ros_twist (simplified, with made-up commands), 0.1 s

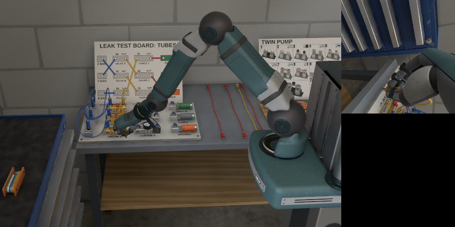R 563 -308 904, 4 -53 -84, 99 10 -1, 3, tips 16 36 124, 23 50 124, 6 57 126. Base. Camera 476 1037 1797, -5 -85 -52, -100 6 0

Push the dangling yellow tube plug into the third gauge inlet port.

twist: {linear: {x: -0.049, y: -0.138, z: 0.174}, angular: {x: 0.08, y: -0.01, z: -0.32}}
gripper: {position: 0.000}
thumb: {thumb_x: 0.000, thumb_y: 0.000, thumb_z: 0.000}
index: {index_x: 0.000, index_y: 0.000, index_z: 0.000}
middle: {middle_x: 0.000, middle_y: 0.000, middle_z: 0.000}
cmd_vel: {linear: {x: 0.000, y: 0.000}, angular: {z: 0.00}}
